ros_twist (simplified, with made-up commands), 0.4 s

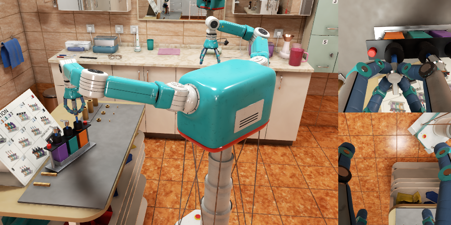R 391 -299 319, 0 0 -100, 0 100 0, 126, tips 0 -73 123, 72 0 123, 0 72 123, -72 0 123. L 459 523 223, -1 1 -100, -91 41 1, 15, tips 0 15 122, 15 0 122, 0 -14 123, -14 0 123. Base. Camera -766 980 868, 68 -57 -47, -64 -77 0

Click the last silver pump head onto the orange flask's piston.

right_twist: {linear: {x: 0.000, y: 0.000, z: 0.000}, angular: {x: 0.00, y: 0.00, z: 0.00}}
right_gripper: {position: 0.126}
right_thumb: {thumb_x: 0.000, thumb_y: 0.000, thumb_z: 0.000}
right_index: {index_x: 0.000, index_y: 0.000, index_z: 0.000}
right_middle: {middle_x: 0.000, middle_y: 0.000, middle_z: 0.000}
right_ring: {ring_x: 0.000, ring_y: 0.000, ring_z: 0.000}
left_twist: {linear: {x: 0.002, y: 0.000, z: -0.005}, angular: {x: 0.00, y: 0.00, z: -0.02}}
left_gripper: {position: 0.001}
left_thumb: {thumb_x: 0.000, thumb_y: 0.000, thumb_z: 0.000}
left_index: {index_x: 0.000, index_y: 0.000, index_z: 0.000}
left_middle: {middle_x: 0.000, middle_y: 0.000, middle_z: 0.000}
left_ring: {ring_x: 0.000, ring_y: 0.000, ring_z: 0.000}
cmd_vel: {linear: {x: 0.000, y: 0.000}, angular: {z: 0.000}}
